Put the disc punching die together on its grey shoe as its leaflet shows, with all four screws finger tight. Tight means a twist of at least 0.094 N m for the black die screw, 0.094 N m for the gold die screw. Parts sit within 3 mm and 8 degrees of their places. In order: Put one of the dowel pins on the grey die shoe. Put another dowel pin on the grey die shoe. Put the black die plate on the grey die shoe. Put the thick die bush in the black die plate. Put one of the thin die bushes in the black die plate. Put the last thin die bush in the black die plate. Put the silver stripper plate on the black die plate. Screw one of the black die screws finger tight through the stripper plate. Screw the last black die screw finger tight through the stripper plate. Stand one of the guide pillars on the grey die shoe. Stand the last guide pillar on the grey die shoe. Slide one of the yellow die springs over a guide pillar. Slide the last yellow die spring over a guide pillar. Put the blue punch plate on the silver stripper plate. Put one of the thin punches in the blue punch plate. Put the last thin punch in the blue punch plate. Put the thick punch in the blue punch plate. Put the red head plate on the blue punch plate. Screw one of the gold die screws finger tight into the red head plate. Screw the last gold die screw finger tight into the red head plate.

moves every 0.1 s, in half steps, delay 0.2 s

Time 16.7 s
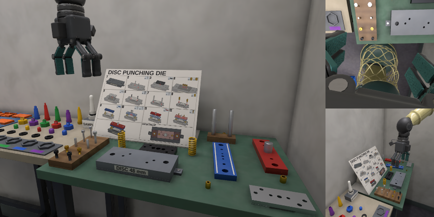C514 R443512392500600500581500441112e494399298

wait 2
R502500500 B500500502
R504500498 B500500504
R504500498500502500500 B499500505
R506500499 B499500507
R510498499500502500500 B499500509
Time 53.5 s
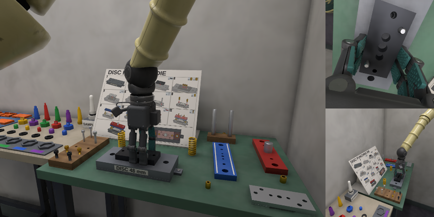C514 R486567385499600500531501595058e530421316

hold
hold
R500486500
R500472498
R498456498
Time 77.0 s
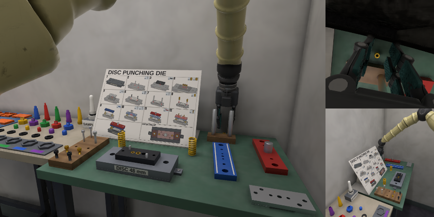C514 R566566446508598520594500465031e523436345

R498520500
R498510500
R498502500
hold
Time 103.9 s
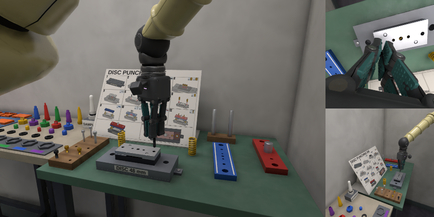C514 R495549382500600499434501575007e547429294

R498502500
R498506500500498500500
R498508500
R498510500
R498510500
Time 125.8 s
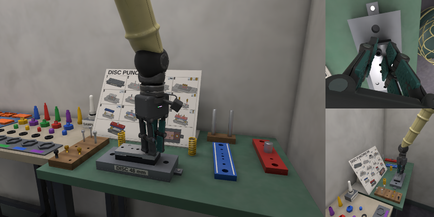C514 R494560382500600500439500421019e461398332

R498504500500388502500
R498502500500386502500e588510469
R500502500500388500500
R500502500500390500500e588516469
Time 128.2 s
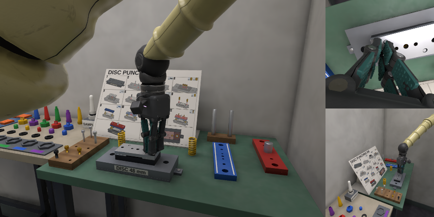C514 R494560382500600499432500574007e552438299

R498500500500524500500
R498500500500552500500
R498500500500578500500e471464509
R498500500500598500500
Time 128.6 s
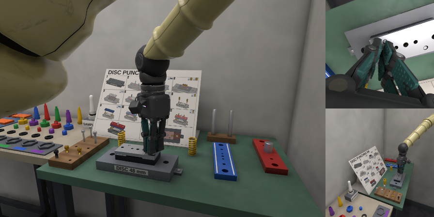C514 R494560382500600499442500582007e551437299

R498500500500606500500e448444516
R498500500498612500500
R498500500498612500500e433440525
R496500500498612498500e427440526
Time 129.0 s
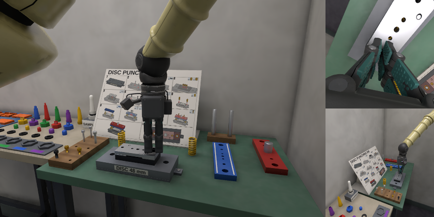C514 R494560382499600500511500599007e543428302

R496502500498614498500
R496502500498614500500
R496502500498614500500e408446534
R496502500498614498500
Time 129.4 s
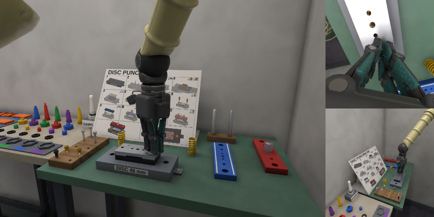C514 R494560382499600500582501557007e527415307

R494502497498612498500e401456538
R494502499498612498500
R494504497498614500500
R494504497498612500500
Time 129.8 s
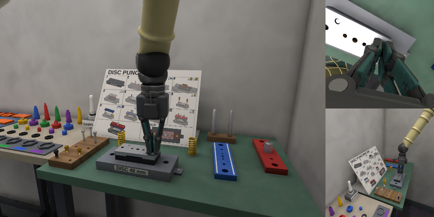C514 R495560382500600500597500476007e508404314

R494504497498612500500e416484535
R494504497498614500500
R492504497498612500500
R492504497498612500500
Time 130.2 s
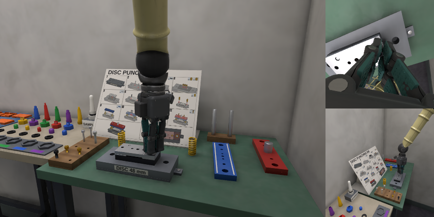C514 R495560382500600500546500411007e488399321

R492504497498612500500e424500534
R492504497498612500500e426504534
R492504497498612500500e422508536
R492506497496612500500
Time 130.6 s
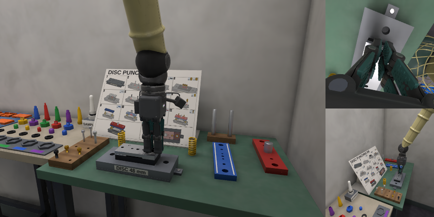C514 R495560382500600500464500407007e471397328

R492506497496612502500
R492506497498612502500
R492506497498612500500e413524539
R492506497496612500500e411530541
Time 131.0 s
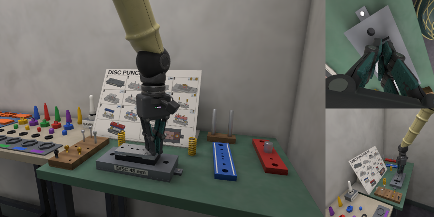C514 R495560382500600500406500465007e454399335

R492506497496592500500e422530536
R492506497498568500512e440526530
R492506497498538502500e468516519
R492506497498512502500e489508509
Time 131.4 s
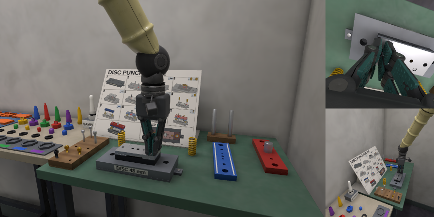C514 R495560382501600500407500537007e437404342

Re500504504
hold
R496508498
hold
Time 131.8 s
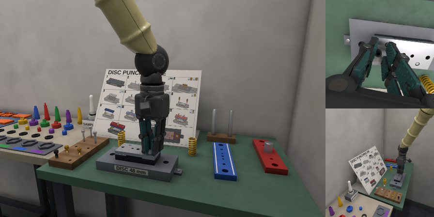C514 R494560383500600500412500547018e432406344

hold
R496508498500474502500
R496508498500446502500
R498506498500418502500
R498506500500396502500
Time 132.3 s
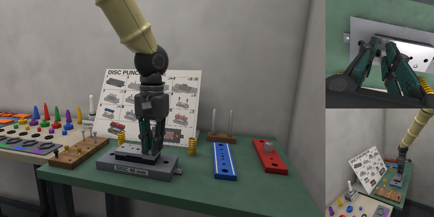C514 R494560382500600500407500536019e434405343

R498506500500384502500
R498506502500380502500e596482468
R498506502500384502500
R498504502500384502500e590492472
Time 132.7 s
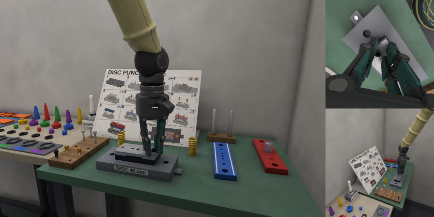C514 R494560382500600500408500462019e449400337

R498504502500384502500
R498504502500384502500e588500471
R498504500500386502500
R498504500500384502500
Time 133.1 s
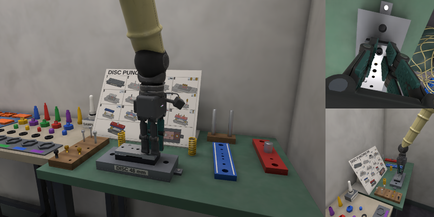C514 R494560382500600500469500405019e467397330

R500502500500384502500e590510470
R500502498500386502500
R500502500500386502500e594520468
R500502500500386500500e596526468
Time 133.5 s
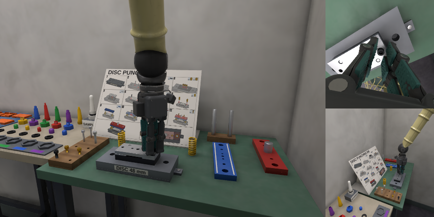C514 R494560382500600500562500422019e489399321

R500500500500386500500
R500500498500386500500
R500500500500386500500e598542466
R500500500500386500500
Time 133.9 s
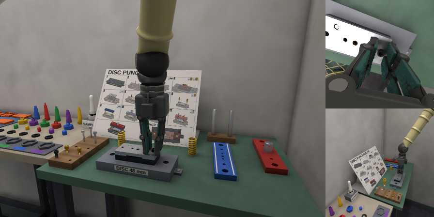C514 R494560382500600499600500496019e509405314

R500500500500386500500
R500500500500386500500e590560470
R500500502500386500500
R500500500500386500500e579564472
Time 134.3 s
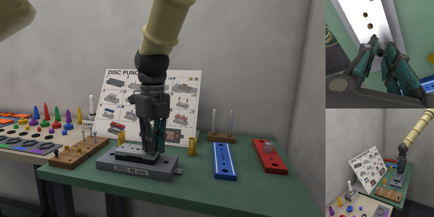C514 R494560382500600499576500565019e524413308

R500498500500386500500
R498498500500390500500
R498500500500410500500e548548487
R500502500500434500481
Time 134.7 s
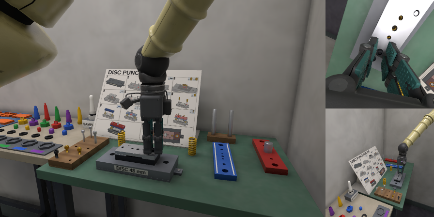C514 R494560382500600500500500600019e541427302

R500500500500464500500
hold
hold
hold
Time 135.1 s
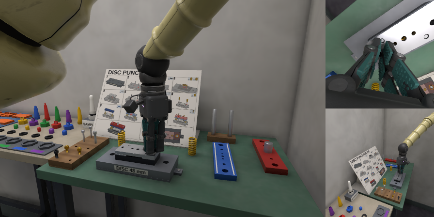C514 R494561382500600499460501592007e549434300

hold
R498498500500524500500
R498498500500552500500e479476506
R498498500500580500500
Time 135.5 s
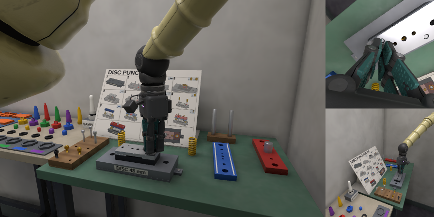C514 R494561382500600500462500593007e549434300

R498498500500602500500
R498498500500612500500e438442519
R498498500498614500500
R496500500498614500500e421440528
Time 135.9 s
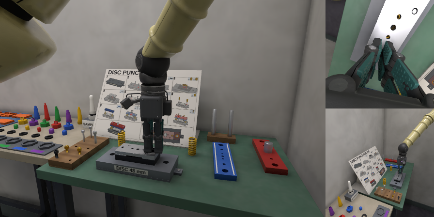C514 R494561382499600500526500597007e541426302

R496500500498614498500
R496500500498614498500e408442534
R496500500498614500500
R496500498498614500500
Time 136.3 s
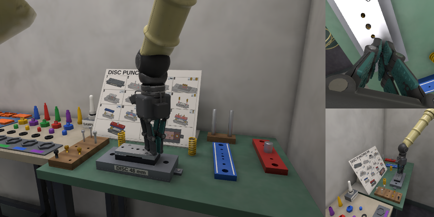C514 R494560382500600500594500534007e520410310

R494502497498614500500e401460538
R498498500500500500500
hold
hold
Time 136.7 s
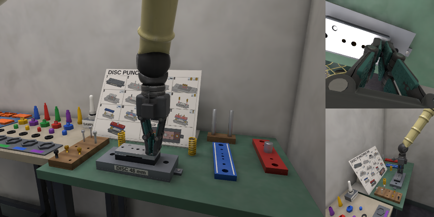C514 R495560382500600500598500481007e507404314

hold
hold
R498498502500500500500
R498498502500510500500
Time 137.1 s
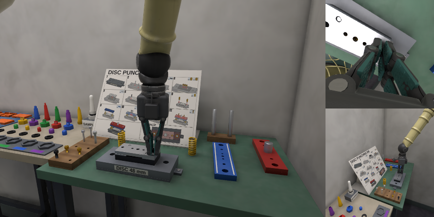C514 R495560382499600500600501491007e509405313

R498498502500520500500
R498498500500526500500
R498498500500524500500
R498498500500520500500
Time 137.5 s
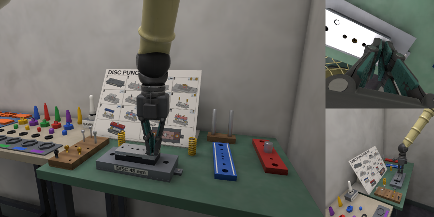C514 R495560382499600500598501482007e507404314

R498498500498516500500
hold
hold
R498498500500524502500e492496503
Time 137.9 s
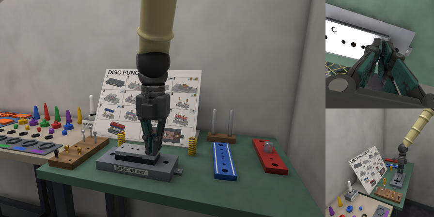C514 R495560382500600500595500468006e503403316

R496500500500550502500
R496500500498578500500e441484522
R498500500500484500500
hold
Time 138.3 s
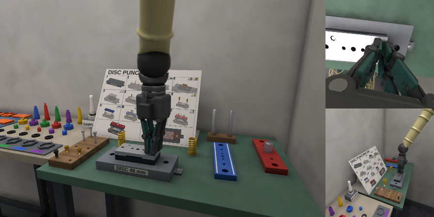C514 R495560382499600500579501438006e496401319

hold
hold
hold
R498500500500510500500
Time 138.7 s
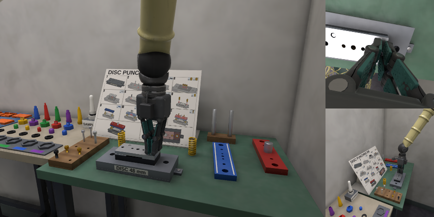C514 R495560382499600500591501457006e501402317

R498500500500522500500
R498500500500526500500
R498500500500524500500
R498500500500520500500
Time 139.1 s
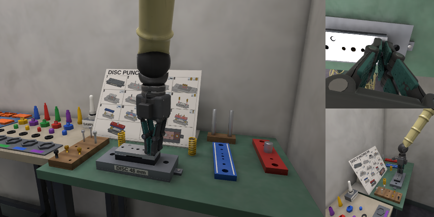C514 R495560382499600500585501447006e498401318

R498500500500516500500
R498500500500510500500
hold
hold
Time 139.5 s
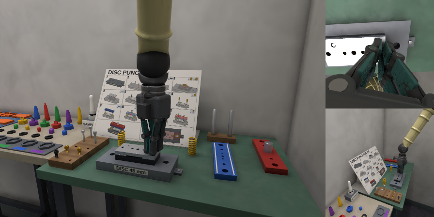C514 R495560382499600500579501438006e496400319

R500500500500500500500
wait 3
R500500500500500500514
hold
hold
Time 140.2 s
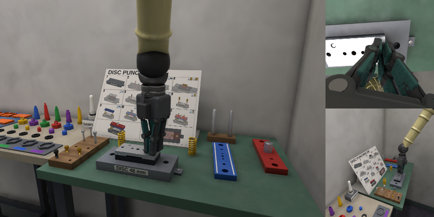C514 R495560382499600500578501438010e495400319

R500502500
hold
hold
R498490500
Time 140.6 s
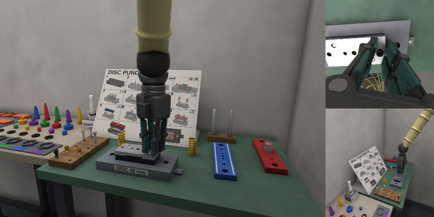C514 R495560382499600500578501438020e495400319

R498478500500502500500
R494464499500500500500
R486460500500492500511
R466472502500476500500
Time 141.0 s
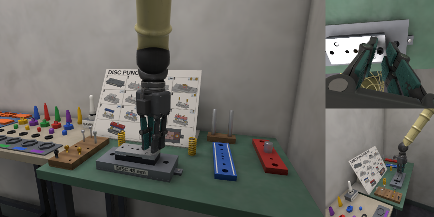C514 R494557382499600500578501437020e495399317

R445490506500458500500
R425502508500440500500e509508513
R408506510500430500500e510514523
R400508509500424500500
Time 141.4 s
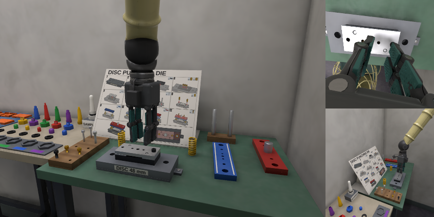C514 R486552383499600500590501457031e494397313

R396508509500422500500
R394508511500422502500
R396508509500422502500e507524545
R396508509500420502500e507528549
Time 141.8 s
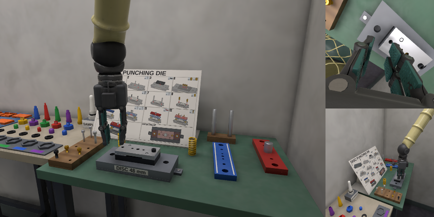C514 R464554386500600499599500512031e493400319

R396508511500422502500e500528552
R396508511500422502500e494530556
R396508509502422502500e492532557
R409506508502432502500e490530553
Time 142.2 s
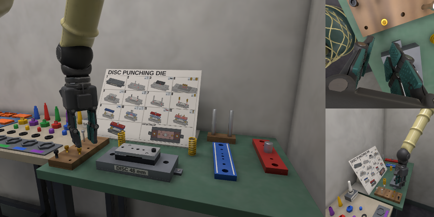C514 R442556388501600499576500565031e492405330

R423506508500442502500e489528547
R447508504500460502500
R470510503500478502500
R488510501500490502500
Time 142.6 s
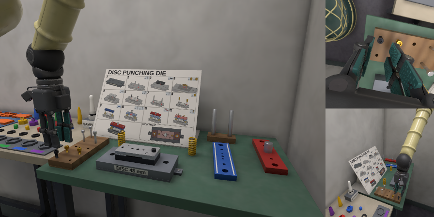C514 R423557390501600500536500593031e489410341

R498508502
R500506500
hold
hold
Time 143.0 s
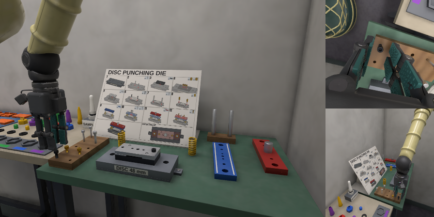C514 R421559390500600500530500595031e488413345

hold
R502506502
R502516502500500502500
R502522502
R502520500
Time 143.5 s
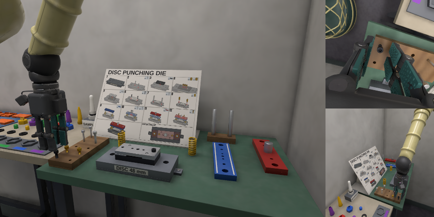C514 R421560391500600500530500595031e487413345

R500514500
R498508500
R500504500
hold
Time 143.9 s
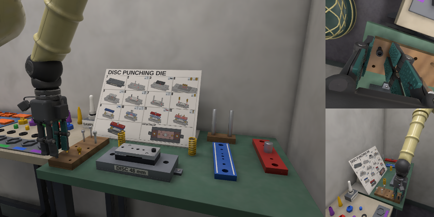C514 R421564391499600499530501595031e486415348

hold
hold
R500500500502500500469
hold
R498498500500500500500
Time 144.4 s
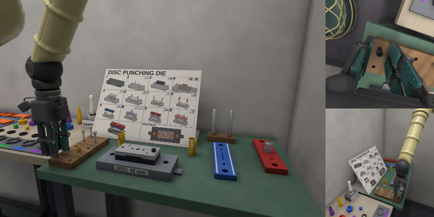C514 R422565391499600500530501595031e486414348

hold
R500500500
hold
hold
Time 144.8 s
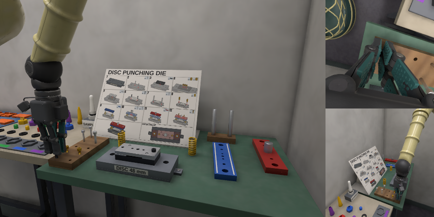C514 R422565391499600500530500595007e486414348

hold
R500488500
R500474500
R500456500
R504448498500498500500
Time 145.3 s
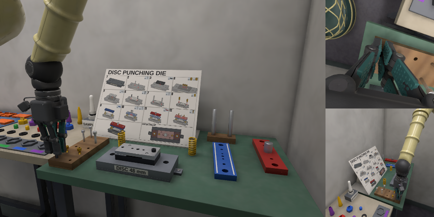C514 R422564391499600500530500595007e486414347

R516456500500480500500e555502472
R532470499500460500500e577520480
R548484501500444500500e588534483
R554490502500436500500e592542484
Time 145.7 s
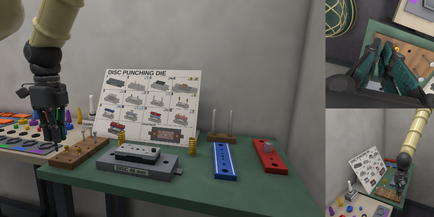C514 R423554391499600500524500597007e494412341

R554492500500432498500e591546482
R556492500500432498500
R556494500500432500500
R556494500500434500500
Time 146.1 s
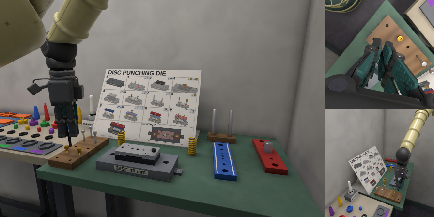C514 R436551391499600500472500596007e518423335

R556494500500432498500
R556492500500432498500e570548469
R556492500500432500500e570552467
R558494500500432500500e564550465
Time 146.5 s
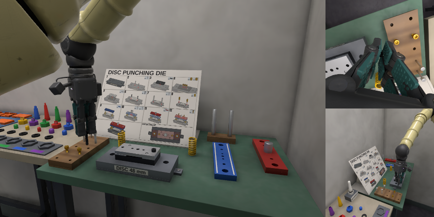C514 R448550390499600499429500570007e534433328

R556494500500432498500e556546464
R554492500500432498500
R554492500500430498500
R552494500500436498500
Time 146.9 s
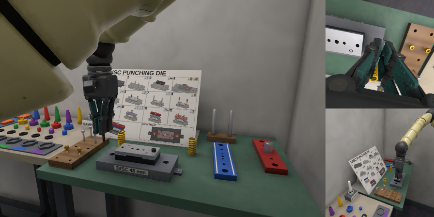C514 R459549390498600499405499533007e545442322

R540500500500450500500
R526504501500466500500
R512506499500482498500
R502506500e504508504
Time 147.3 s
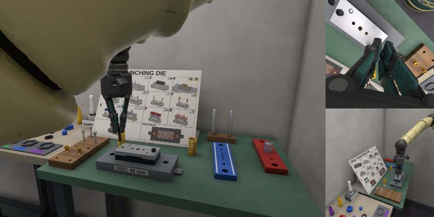C514 R470548390499600499401498484007e555451314

R498504500
hold
hold
hold
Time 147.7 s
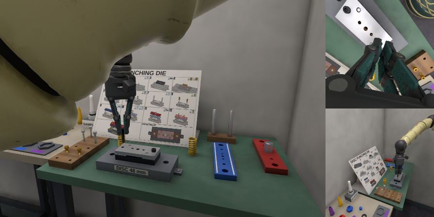C514 R471549390500600499402499479007e555452314

R498500500
R496502500
R494506499
R496508500
